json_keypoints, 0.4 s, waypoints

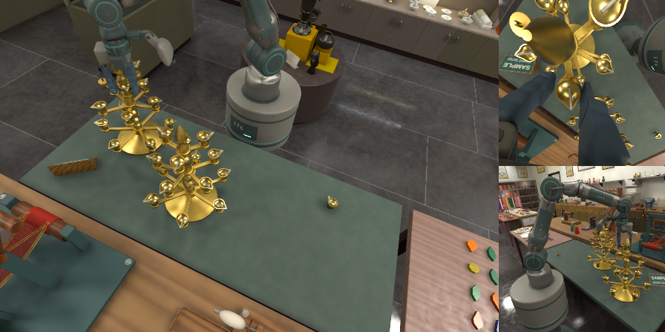R 501 -226 298, -2 2 -100, -65 76 3, 44. Base. Camera 921 423 878, -53 -25 -81, -54 84 9
{"arm": {"points": [503.9, -228.3, 417.7, 521.9, -250.2, 296.8, 480.6, -201.3, 298.7]}, "base": [0.0, 0.0, 0.000]}

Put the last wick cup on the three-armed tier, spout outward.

{"arm": {"points": [494.8, -197.5, 460.5, 515.4, -221.1, 339.5, 469.2, -168.4, 341.7]}}
